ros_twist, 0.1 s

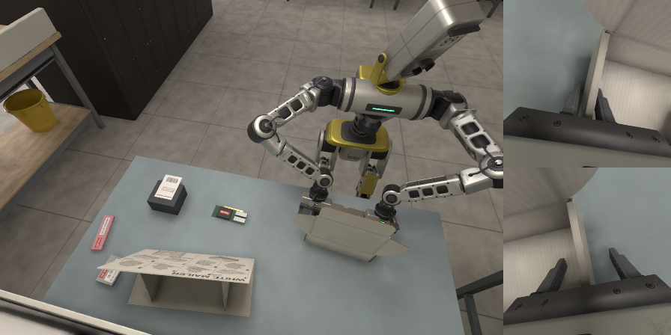R 429 -182 23, 45 -7 -89, -13 -99 1, 79. L 459 55 24, 47 -6 -88, -12 -99 1, 26. Base. Camera 939 -298 1008, -59 -14 -79, -21 98 -1

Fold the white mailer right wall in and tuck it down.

right_twist: {linear: {x: 0.005, y: -0.002, z: 0.003}, angular: {x: 0.00, y: 0.00, z: 0.00}}
right_gripper: {position: 0.079}
left_twist: {linear: {x: 0.000, y: 0.000, z: 0.000}, angular: {x: 0.00, y: 0.00, z: 0.00}}
left_gripper: {position: 0.026}
cmd_vel: {linear: {x: 0.000, y: 0.000}, angular: {z: 0.00}}
